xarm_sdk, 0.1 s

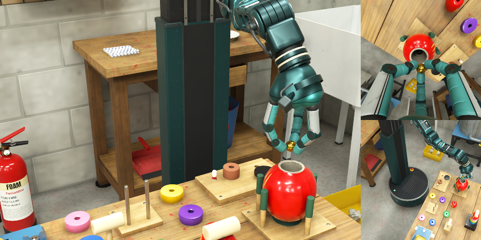R 662 -103 175, -1 0 -100, -96 -26 1, 17, tips 0 -16 152, 15 9 152, -16 9 152. Base. Camera 1359 -576 604, -86 30 -42, 34 94 -2
arm.set_servo_cartesian([661.8, -102.5, 174.5, 179.4, 0.4, -74.7])
arm.set_gripper_position(100)
arm.move_thumb(0.0, -15.7, 152.2)
arm.move_index(14.9, 8.6, 151.9)
arm.move_middle(-15.7, 9.0, 151.9)
base.move(0.0, 0.0, 0.0)

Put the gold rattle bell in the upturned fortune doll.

arm.set_servo_cartesian([671.8, -104.3, 173.4, 180.0, 0.1, -75.2])
arm.set_gripper_position(17)
arm.move_thumb(0.0, -8.8, 149.2)
arm.move_index(7.0, 3.7, 147.9)
arm.move_middle(-6.8, 4.1, 147.8)
base.move(-0.1, 0.0, 0.0)
